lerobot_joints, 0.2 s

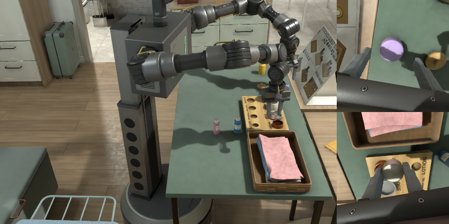R joints 105 -2 -117 73 -68 22 -129, 577 -30 126, 0 0 -100, -91 -42 0, 37. L joints 103 41 -125 81 -65 13 58, 576 405 69, 0 0 -100, -95 -31 0, 81. Torso joints 727. Base. Camera 696 -1444 1081, -34 76 -56, 93 37 -6
{"right_j1.pos": 105.1, "right_j2.pos": -2.5, "right_j3.pos": -116.8, "right_j4.pos": 73.1, "right_j5.pos": -67.9, "right_j6.pos": 22.2, "right_j7.pos": -128.8, "right_grip.pos": 33, "left_j1.pos": 102.6, "left_j2.pos": 40.8, "left_j3.pos": -124.6, "left_j4.pos": 81.2, "left_j5.pos": -65.3, "left_j6.pos": 13.4, "left_j7.pos": 58.3, "left_grip.pos": 73, "t1.pos": 726.8, "forward.pos": 0.0, "left.pos": 0.0, "turn_left.pos": 0.0}

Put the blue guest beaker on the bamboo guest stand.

{"right_j1.pos": 103.3, "right_j2.pos": -6.6, "right_j3.pos": -118.3, "right_j4.pos": 66.5, "right_j5.pos": -67.6, "right_j6.pos": 23.8, "right_j7.pos": -129.8, "right_grip.pos": 31, "left_j1.pos": 101.8, "left_j2.pos": 41.0, "left_j3.pos": -124.7, "left_j4.pos": 80.7, "left_j5.pos": -64.8, "left_j6.pos": 13.0, "left_j7.pos": 57.9, "left_grip.pos": 73, "t1.pos": 726.8, "forward.pos": 0.0, "left.pos": 0.0, "turn_left.pos": 0.0}
